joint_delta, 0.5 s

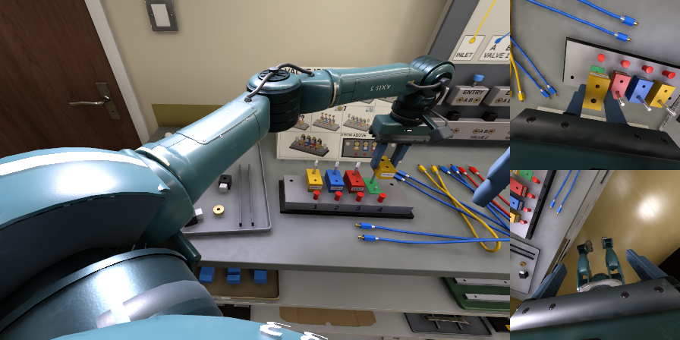R joints 126 25 -89 103 -55 98 -99, 348 -51 1206, 0 0 -100, 0 -100 0, 110. L joints 94 15 -90 48 -88 94 77, 614 140 1022, 0 0 -100, -68 73 0, 33. Torso joints 416. Base. Head 46 40. Camera 88 61 1354, 54 55 -64, 72 -70 0

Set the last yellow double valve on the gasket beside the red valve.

L454504487509483451504467 B500500500 E499500
